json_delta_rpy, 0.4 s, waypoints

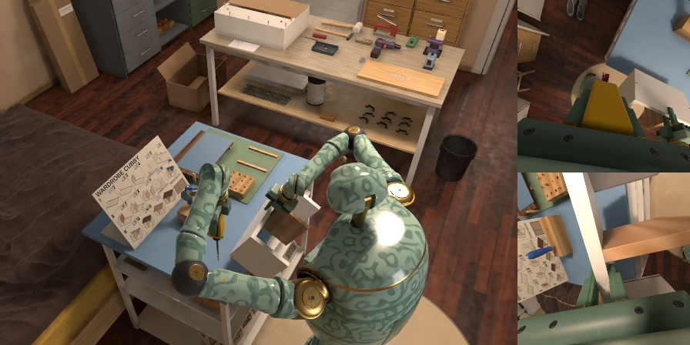R 463 -93 252, 47 13 -87, -84 -24 -49, 16. L 413 220 474, 4 2 -100, 47 -88 0, 42. Base. Camera -299 798 1562, 49 -53 -69, -74 -68 0

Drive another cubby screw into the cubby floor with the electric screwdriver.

{"right": {"position": {"x": 58.4, "y": 16.3, "z": -6.1}, "rotation": {"roll": 5.5, "pitch": -19.7, "yaw": -1.4}, "grip": 0.00}, "left": {"position": {"x": -0.8, "y": 0.2, "z": 1.1}, "grip": 0.01}, "base": {"forward": 0.0, "left": -0.1, "turn_left": 0.0}}
